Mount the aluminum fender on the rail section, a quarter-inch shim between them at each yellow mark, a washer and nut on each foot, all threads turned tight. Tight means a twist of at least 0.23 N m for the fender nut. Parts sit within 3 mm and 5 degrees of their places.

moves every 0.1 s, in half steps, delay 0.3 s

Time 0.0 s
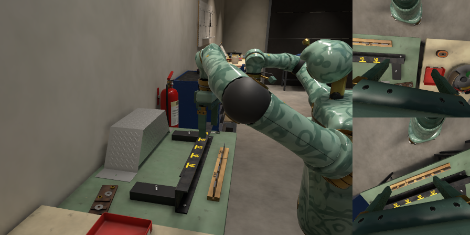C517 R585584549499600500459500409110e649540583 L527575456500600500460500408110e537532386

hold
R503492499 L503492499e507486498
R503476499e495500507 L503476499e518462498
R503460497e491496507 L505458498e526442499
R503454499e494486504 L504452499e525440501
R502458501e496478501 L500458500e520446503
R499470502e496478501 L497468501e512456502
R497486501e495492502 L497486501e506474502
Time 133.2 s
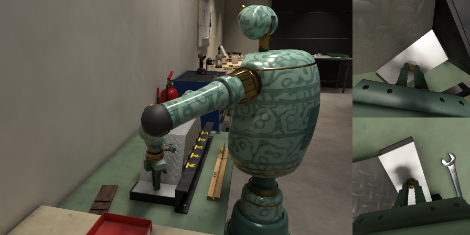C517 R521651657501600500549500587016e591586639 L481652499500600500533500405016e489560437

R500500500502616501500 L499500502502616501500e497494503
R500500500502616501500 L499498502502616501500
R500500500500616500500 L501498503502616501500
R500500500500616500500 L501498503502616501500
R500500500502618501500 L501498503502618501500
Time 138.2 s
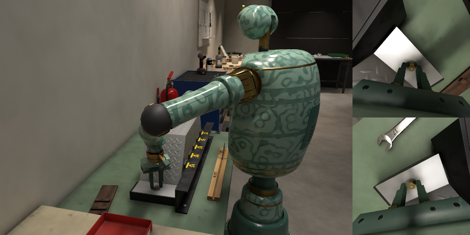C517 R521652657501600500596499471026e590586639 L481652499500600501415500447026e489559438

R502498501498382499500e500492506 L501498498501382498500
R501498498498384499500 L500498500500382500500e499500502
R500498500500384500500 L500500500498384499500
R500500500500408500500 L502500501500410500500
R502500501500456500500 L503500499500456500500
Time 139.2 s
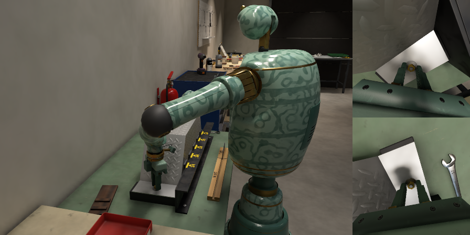C517 R521652657500600500535500594026e590585640 L481652499499600501547501412026e489560437

hold
R500500500
hold
R500500500500526500500 L500498500500528500500
R500500500500572500500 L500500500502574501500
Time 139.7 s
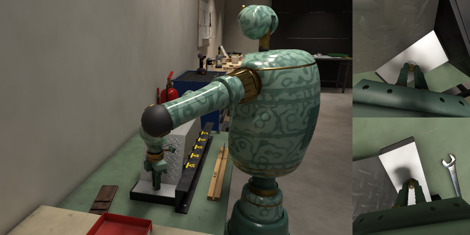C517 R521652657501600500535500594016e590585640 L481652499499600500547501412016e489560438

R502500501502606501500 L500500500502606501500e497494501
R502500501502616501500 L499500502502614501500
R500500500502618501500 L499500502502616501500
R500500500502616501500 L499500502502616501500
R500500500502616501500 L499500502502616501500
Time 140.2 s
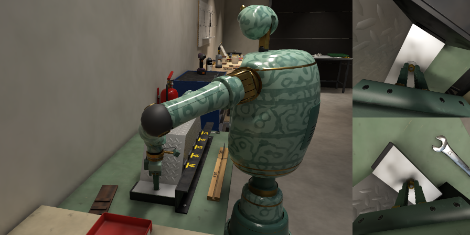C517 R521652657500600500586500551016e591586640 L481652499500600501481501402016e489559438

R500500500502616501500 L501500503502618501500
R500500500500616500500 L501498503502616501500e497494503
R500500500500616500500 L501498503502616501500
R500500500502618501500 L501498503502618501500
R500500500502616501500 L501498503502618501500
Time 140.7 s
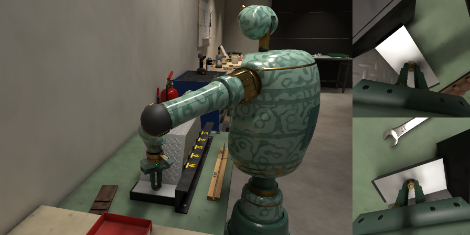C517 R521652657500600500585500447016e591586639 L481652499501600500404501471016e488559438

R500500500502616501500 L501498503502616501500
R500500500502616501500 L501498503502616501500e497494503
R500500500502616501500e499496502 L501498503502616501500
R500500500502616501500 L502498501502618501500
R500500500502616501500 L502498501502618501500
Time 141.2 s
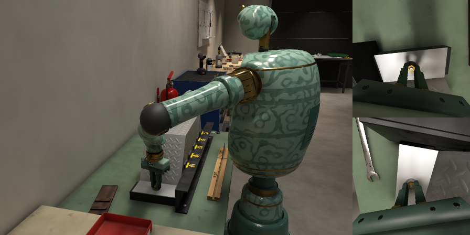C517 R521652657500600500492500400016e591587638 L481652499501600499430501572016e488558439

R500500500502618501500 L502498501502618501500
R500500500502618501500 L502498501502616501500
R500500500502618501500 L502498501502618501500
R500500500502616501500 L502498501500618500500e497494503
R500500500502616501500 L502498501500616500500
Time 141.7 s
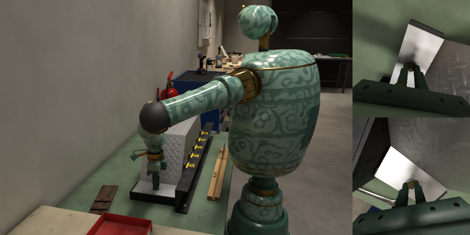C517 R521652657500600500408500461016e591587638 L481653499500600499532501595016e488558439

R500500500502618501500 L502498501500618500500
R500500500502616501500 L500498500500616500500
R500500500502590501500 L500498500500590500500
R500500500500544500500 L500498500500544500500
hold
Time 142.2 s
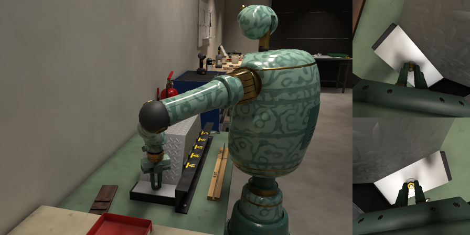C517 R521652657500600500423500564016e591588638 L481653499499600500599501514016e487558439

hold
R500500500500500500500
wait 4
R500500500500500500510 L500498500500500500510
hold
hold
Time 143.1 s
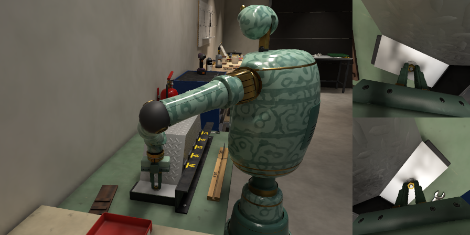C517 R521652657500600500437500578016e590588637 L481653499499600500600501495016e487558439

hold
R502498501500474500500 L501498498500474500500
R500498500500428500500 L501498498500428500500
R500498500500394500500 L502500501500394500500e497496501
R500498500498384499500 L502500501500384500500
R502500501498384499500 L500500500500384500500
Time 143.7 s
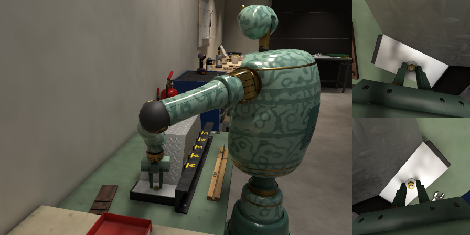C517 R521652657500600500426500568026e590588638 L481652499499600500599501510026e488558439

R503500499498382499500 L501500498500382500500
R503498499500382500500 L501498498500382500500
R500498500500384500500 L502498501501384498500
R500500500498386499500 L502500501501386498500
R500500500498384499500e498492506 L500500500498384499500e499498504
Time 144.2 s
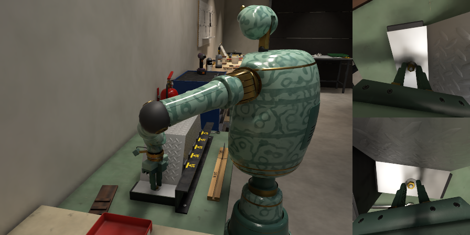C517 R521652657500600500406500467026e591587638 L481652499500600500538501593026e488558439

R500498500500384500500 L500500500498384499500
R500498500500382500500 L499498502500382500500
R501500498498382499500 L502498501500382500500
R501500498498382499500 L502498501498382499500
R500500500498384499500 L501500498498384499500
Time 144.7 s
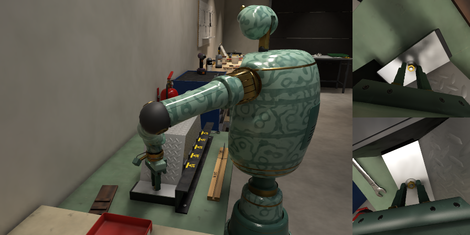C517 R521652657500600501485501401026e591586639 L481652499501600500436500577026e488558439

R502498501500384500500 L500500500500384500500e500498500
R502498501500382500500 L500500500500384500500
R502500501500384500500 L500498500500384500500
R500500500498382499500 L501500498501382498500
R501498498498384499500 L500500500501384498500
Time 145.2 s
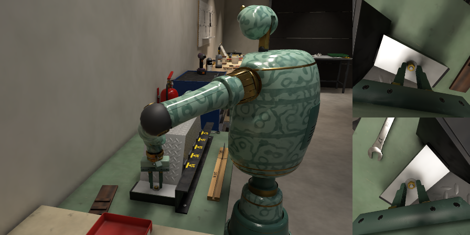C517 R521652657500600500581500441026e591586639 L481652499500600501402500479026e488559438

R501498498500382500500 L502500501498382499500
R500500500499382502500 L502498501498382499500e497496501
R500500500498384499500 L501498498500384500500
R500498500498386499500 L500498500500384500500
R500498500500410500500 L501500498500410500500
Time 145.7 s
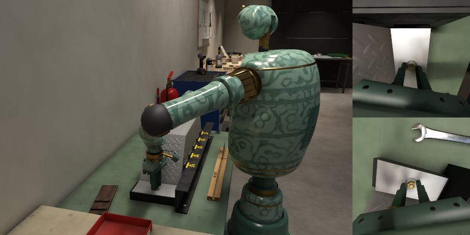C517 R521652657500600500589499545026e591586639 L481652499500600501475501403026e489559438

R502498501499454502500 L500500500500456500500
L500500500500488500500
R500500500500500500500
R500500500
hold
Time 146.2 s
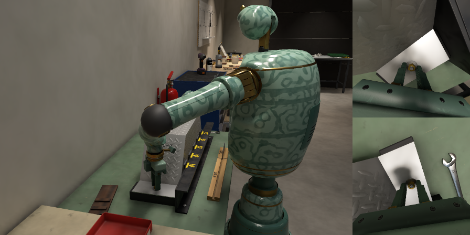C517 R521652657500600500535500594026e591586639 L481652499499600501546501411026e489560438

hold
L503498499
L503500499
hold
hold
hold
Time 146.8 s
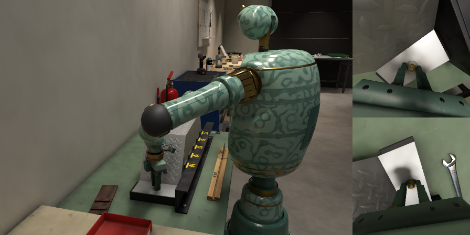C517 R521652657500600500536500593026e591586639 L481652499499600501546501411026e489560438

R500498500500500500474 L502498501500500500474
hold
hold
L500500500
R500500500500524500500 L500500500500526500500
R500500500502568501500 L500500500502570501500
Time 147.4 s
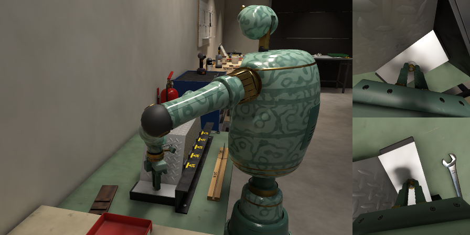C517 R521652657500600500536500593016e590586639 L481652499499600500546501411016e489560438

R500500500502598501500 L500500500502600501500
R500500500502608501500 L500500500502612501500
R501500498502608501500 L499500502502612501500e496494505
R501500498502610501500 L499500502502612501500
R501500498500608500500e499496504 L499500502502612501500
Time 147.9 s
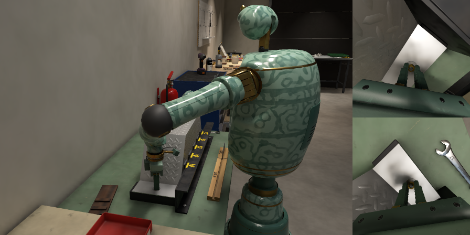C517 R521652657500600500578500562016e591586639 L481652499500600501493501400016e489560437

R501500498500608500500 L499500502502612501500
R501500498500610500500 L501500503502614501500
R500500500500610500500 L501500503502614501500
R500500500500608500500 L501500503502612501500e497496503
R500500500502608501500 L501500503502612501500
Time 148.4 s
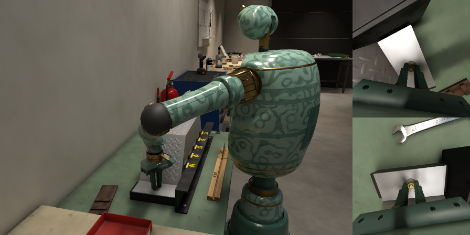C517 R521652657500600500594500466016e591586639 L481653499501600500410501457016e488559438

R500500500502610501500 L501500503502614501500
R498500499502610501500 L501500503502612501500
R498500499502608501500 L503500503502612501500
R498500499502608501500 L504500501502612501500e497494503
R500500500502610501500 L504500501503614499500
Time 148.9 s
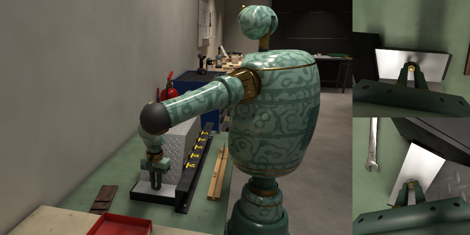C517 R521652657500600500520500402016e591586639 L481653499500600499418501557016e488559439

R500500500501610503500 L504500501503614499500
R500500500502608501500 L504500501500602500500
R500500500502608501500 L502500501500586500500
R500500500502600501500 L502500501500574500500
R500500500502584501500 L502500501502572501500
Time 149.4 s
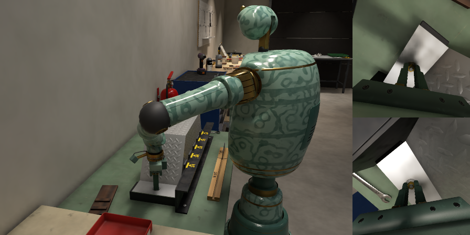C517 R521652657500600500426500432016e590587638 L481653499500600499508501600016e487558439

R500500500502574501500 L502500501502572501500
R500500500502570501500e499496502 L502500501500572500500
R500500500502570501500 L502498501500556500500
R500498500500572500500 L500498500501528498500
R500498500500558500500
